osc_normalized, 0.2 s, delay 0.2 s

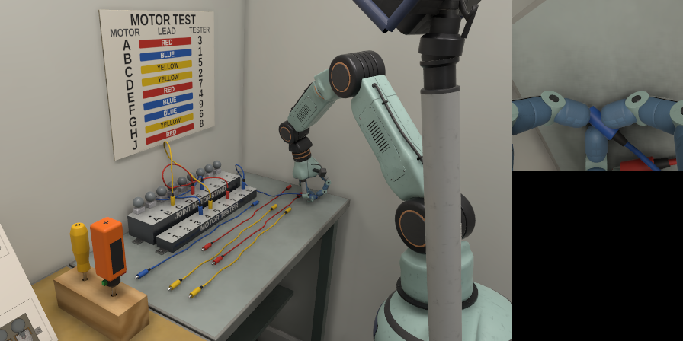R 360 -306 4, -29 -18 -94, 79 51 -34, 11, tips 0 -15 131, 11 6 131, -11 5 131. Base. Camera -106 853 587, 48 -79 -37, -85 -53 3

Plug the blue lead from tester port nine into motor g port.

[0.001, 0.000, 0.135, 0.000, 0.000, 0.000, 1.00, 0.000, 0.000, 0.000, -0.006, 0.000, 0.000, 0.000, 0.000, 0.000, 0.000, 0.000, 0.000]
